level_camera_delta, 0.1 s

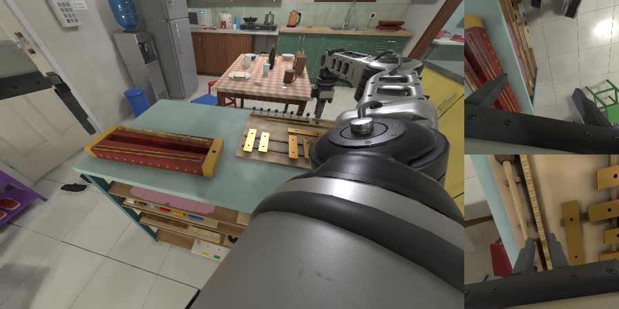R 373 350 613, 12 99 -3, -25 0 -97, 24. L -288 154 180, 0 100 0, -63 0 -77, 110. Base. Head -51 44. Camera 429, 0 70 71, 100 0 0

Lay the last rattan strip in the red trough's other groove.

R500523500 L500500500 B500500500
